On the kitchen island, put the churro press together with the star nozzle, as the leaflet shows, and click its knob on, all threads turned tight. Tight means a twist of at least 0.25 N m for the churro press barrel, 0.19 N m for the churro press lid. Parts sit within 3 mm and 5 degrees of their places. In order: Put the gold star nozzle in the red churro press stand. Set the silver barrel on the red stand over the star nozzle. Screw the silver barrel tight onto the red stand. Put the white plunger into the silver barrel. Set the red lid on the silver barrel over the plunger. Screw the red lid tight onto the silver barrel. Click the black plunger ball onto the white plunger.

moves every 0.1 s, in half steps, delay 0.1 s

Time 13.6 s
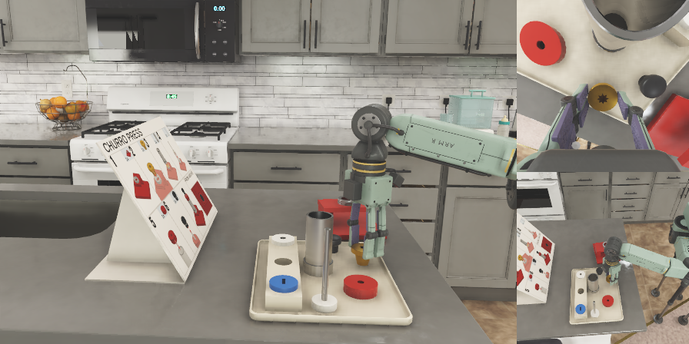C513 R553588469499600500455499589048e638547442

R504438569
R503440590
R503446601501500498500
R502452609
R504458611
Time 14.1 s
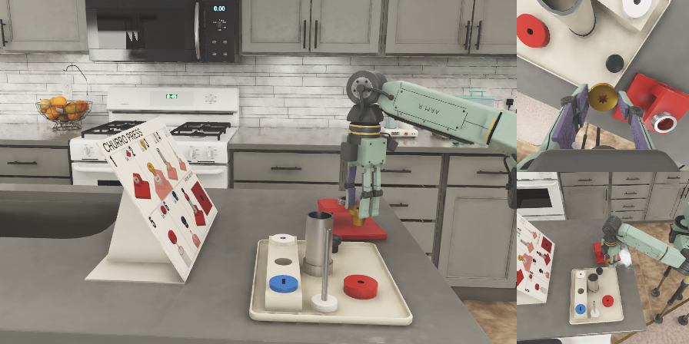C513 R554572488500600500455500589048e631538449

R505466608e463464544
R504476605
R503484594500500500500
R502492579
R502506549
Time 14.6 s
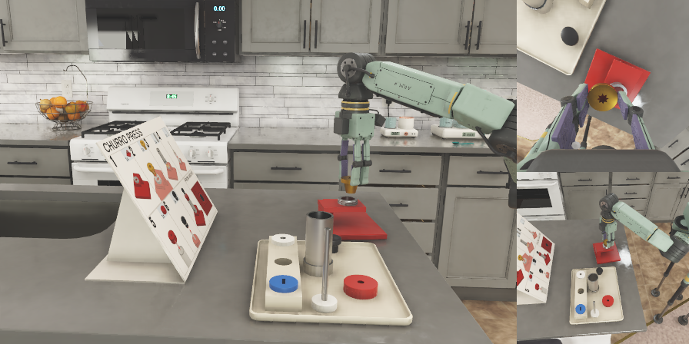C513 R555564517500600500455500589048e621529461

R501516528
R500514511
hold
hold
hold
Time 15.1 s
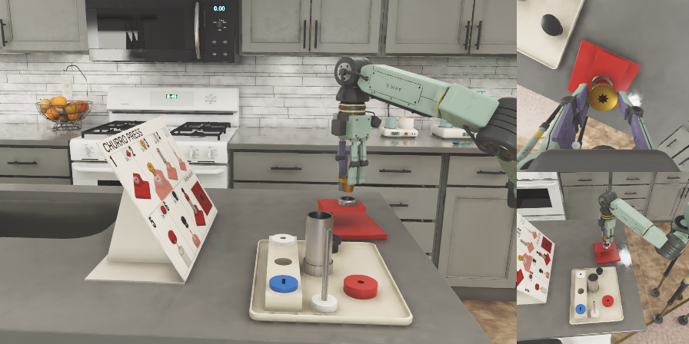C513 R555566524500600500455500589048e618530464

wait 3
R500508500
R501520498
R501530498
R500534500
R500530500
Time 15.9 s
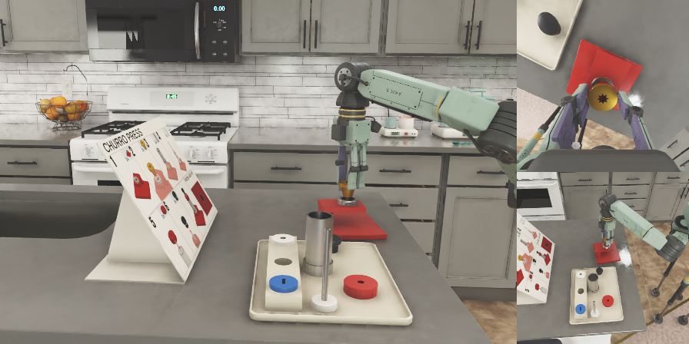C513 R555570524500600500455500589048e617531463

R500522500
R501518498
R500514500
R500508500
hold
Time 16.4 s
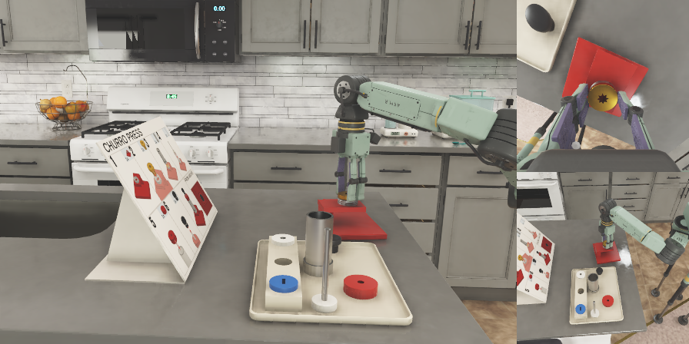C513 R555577524500600500455500589048e617534461

hold
R500500500500500500521
hold
hold
hold
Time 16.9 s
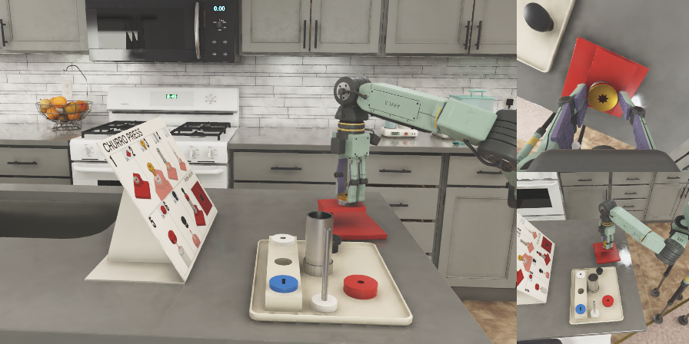C513 R555577524500600500455500589057e617534461

hold
hold
hold
hold
R500478500e504484506
R498456495
